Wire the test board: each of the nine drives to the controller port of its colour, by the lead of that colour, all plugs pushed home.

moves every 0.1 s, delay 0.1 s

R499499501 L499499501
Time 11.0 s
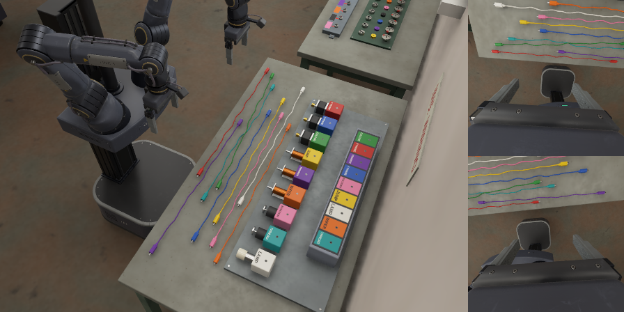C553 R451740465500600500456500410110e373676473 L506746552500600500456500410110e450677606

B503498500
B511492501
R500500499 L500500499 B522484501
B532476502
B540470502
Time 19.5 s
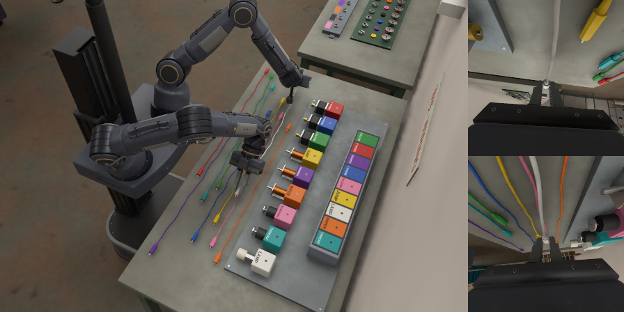C553 R507800439471571436588495454013e475711437 L574800579531571564408506539014e508697552

R489456503507506491500 L486454492488493499500
R491463494507506490500 L490461480487493499500
R493470485508506489500 L494469469487493499500
R495479475509507489500 L498479457486492499500
R497484469509508488500 L501484449484491498500
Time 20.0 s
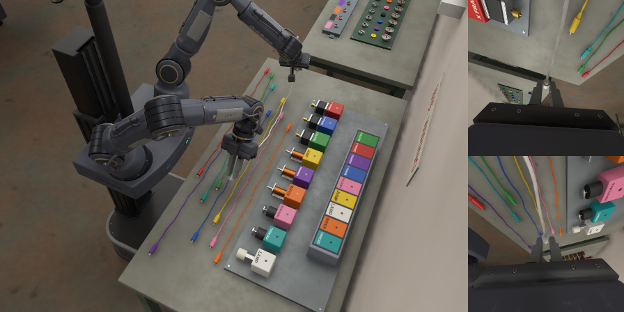C553 R503779438479584450581487443013e458694427 L568779571526583549404515525014e491685559

R498486465510508487500 L502486444484491498500
R497486466509507487500 L501486444484491499500
R497486465509507487500 L501486443483491499500
R497486465510507487500 L502486443483491498500
R498486464510507486500 L502486443484491498500
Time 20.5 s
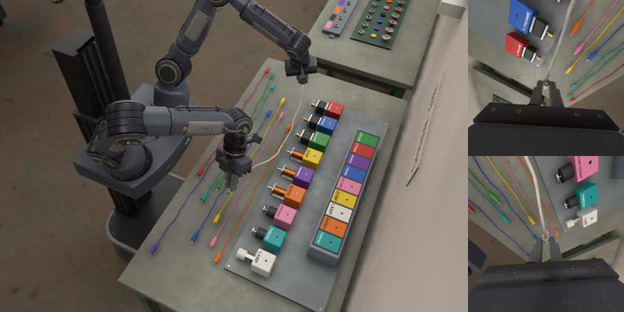C553 R502771420494595468568481429013e437686415 L570771542522594527403522502014e491684556

R498486465509507486500 L502486444484492498500
R498485465509508487500 L503486445484492498500
R498485465509508487500 L503486444483491498500
R500487466509507487500 L503487443484491498500
R502489469508507488500 L504488443484492498500
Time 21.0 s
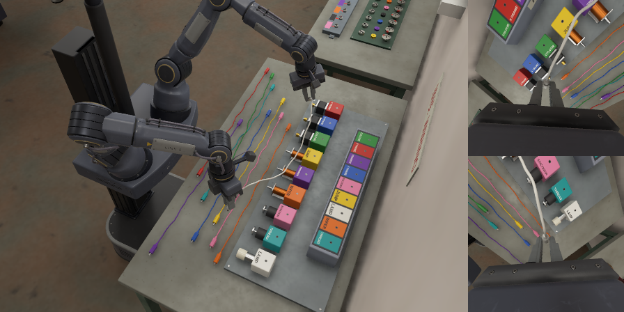C553 R502764401514598486552480417013e418683410 L572764511524597502405523479014e494686551

R505494475507506490500 L505492445486493499500
R508499481507505491500 L507496446488494499500
R512503485506505491500 L508500444489495498500
R515507489505505492500 L508503444490495498500
R516508491505504492500 L509503446491495499500
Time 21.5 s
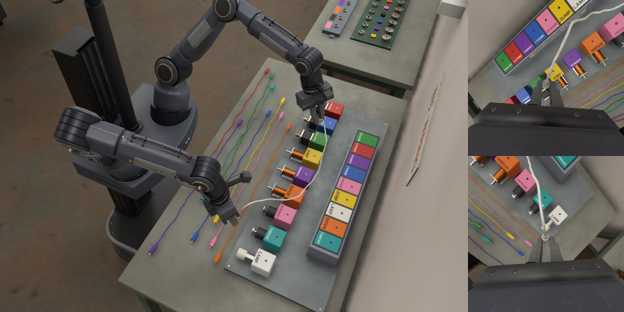C553 R506762388532595497539484409013e414684406 L576761480528594481410519462014e501690540

R516508491505504493500 L509503446491495499500
R515507491505504493500 L509503446491495499500
R515508491505504492500e505513484 L509503446491495498500
R516508491505504492500e505514483 L509503445490495498500
R516508490506504492500e507513485 L509503444490495499500
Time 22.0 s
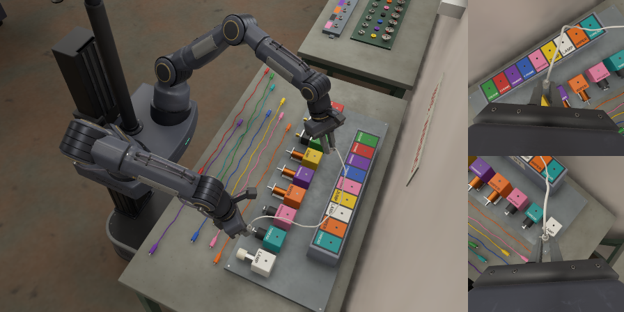C553 R515766383544590503530489405013e417689400 L582763450532590469414513450014e508700523

R516508491505504493500e508513487 L509504447491496499500
R515510491505504493500 L509505448491496498500
R513512493504504493500 L509509457491495498500
R511517494504503494500 L508515467492496499500
R510524496504503495500 L507522479493497499500
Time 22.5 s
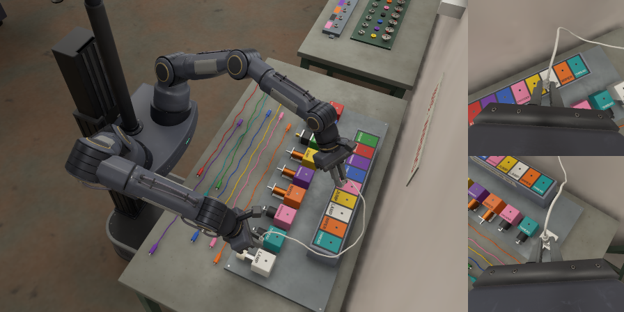C553 R524772377556582508522495402013e420696393 L588766421537583458419506441014e511717502

R508529497503503495500 L506528489494497499500
R505528500502502496500 L505528496495497499500
R503525500502501497500 L503525499496498499500
R503519500501501498500 L502519500
R502511500 L501512501499499500500
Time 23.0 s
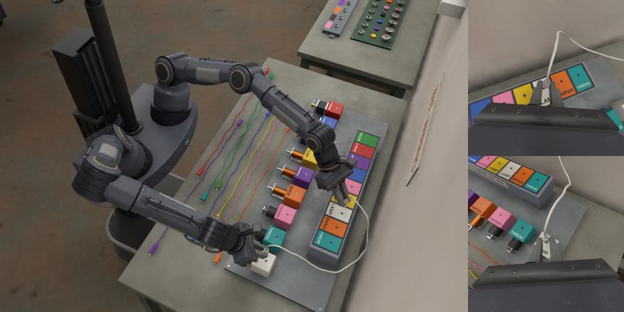C553 R528785376562577510518499402013e423706385 L591779414540578452422501437014e513726499

R500504501
R499500502500500500500 L499501502499500500500
hold
hold
hold
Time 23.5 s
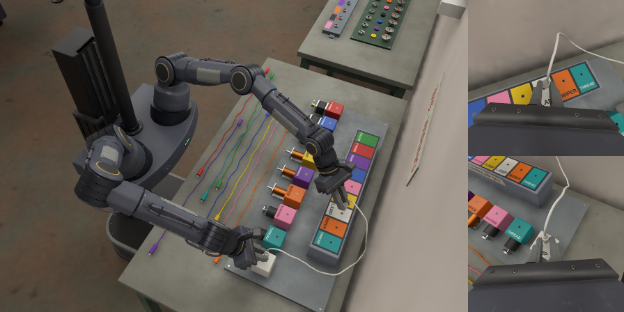C553 R529790375563577511517500401013e424707384 L592784414541577451423500436014e514727499

hold
R500498502 L499499503
hold
R500499502 L500498503
hold
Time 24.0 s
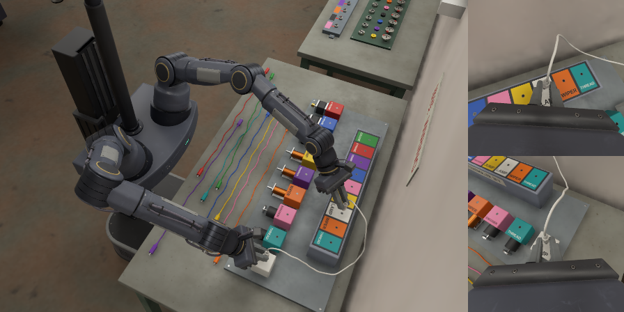C553 R529790375563577511517500401013e424707384 L592784414541577451423500436014e514727500

L499499502
hold
hold
R500505502 L500504502
R500511502 L500509502
